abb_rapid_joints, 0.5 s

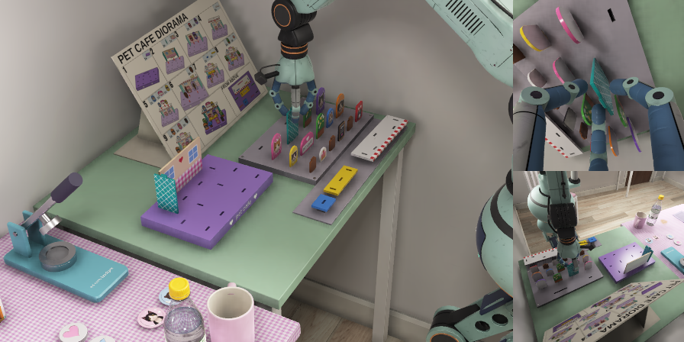R joints 21 38 86 5 47 43, 508 -207 77, 1 0 -100, 38 -93 0, 30, tips 0 -23 146, 20 12 146, -20 12 146. Torso joints 240. Base. Camera 16 1254 981, 31 -76 -57, -93 -35 -4
MoveAbsJ [21.4,38.3,85.9,5.1,47.0,43.3], vmax, fine, tool0;
g_MoveTo 30.4;
Set_thumb [0.0,-23.0,146.3];
Set_index [20.2,12.0,146.4];
Set_middle [-19.9,11.7,146.5];
Set_torso [240.0];
Set_base [0.0,0.0,0.0];

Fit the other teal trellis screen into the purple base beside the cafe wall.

MoveAbsJ [21.2,38.6,85.4,5.0,47.1,43.5], vmax, fine, tool0;
g_MoveTo 14.8;
Set_thumb [0.0,-15.3,146.3];
Set_index [12.8,7.7,146.4];
Set_middle [-12.5,7.1,146.5];
